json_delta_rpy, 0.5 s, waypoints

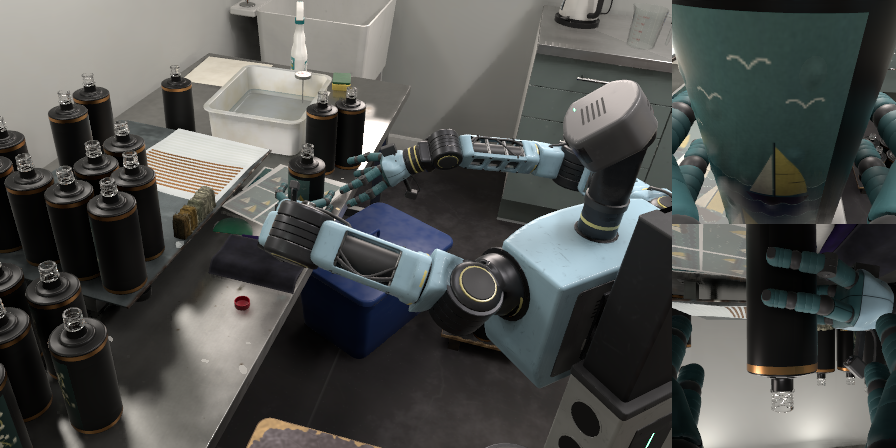R 581 148 154, 52 71 -47, -81 59 -1, 112, tips 19 -66 131, 19 66 131, -19 66 131, -19 -66 131. L 651 228 88, 75 -65 -12, -66 -75 0, 98, tips 18 57 131, 19 -57 131, -19 -58 131, -19 56 131. Camera -479 790 885, 72 -41 -57, -47 -88 5

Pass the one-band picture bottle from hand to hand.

{"right": {"thumb": {"thumb_x": 0.0, "thumb_y": 0.1, "thumb_z": 0.0}, "middle": {"middle_x": 0.0, "middle_y": -0.1, "middle_z": 0.0}, "ring": {"ring_x": 0.0, "ring_y": 0.1, "ring_z": 0.0}}, "left": {"position": {"x": -80.8, "y": 65.1, "z": 27.3}, "rotation": {"roll": 0.0, "pitch": 0.1, "yaw": -7.5}, "grip": 1.00, "thumb": {"thumb_x": 0.0, "thumb_y": 9.9, "thumb_z": -0.3}, "index": {"index_x": 0.0, "index_y": -9.0, "index_z": 0.0}, "middle": {"middle_x": 0.0, "middle_y": -8.3, "middle_z": 0.0}, "ring": {"ring_x": 0.0, "ring_y": 9.9, "ring_z": 0.0}}}
